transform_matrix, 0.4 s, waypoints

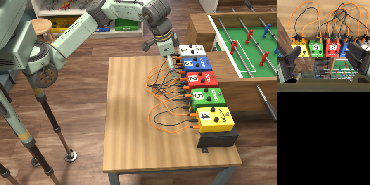R 766 -76 260, 31 -1 -95, 3 100 0, 120. Base. Camera 583 -745 843, 5 68 -73, 100 -8 0
matrix: -0.951 0.032 0.308 0.766 0.031 0.999 -0.007 -0.076 -0.309 0.003 -0.951 0.260; gripper: 0.120
base: 0.000 0.000 0.000

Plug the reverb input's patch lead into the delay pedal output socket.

done
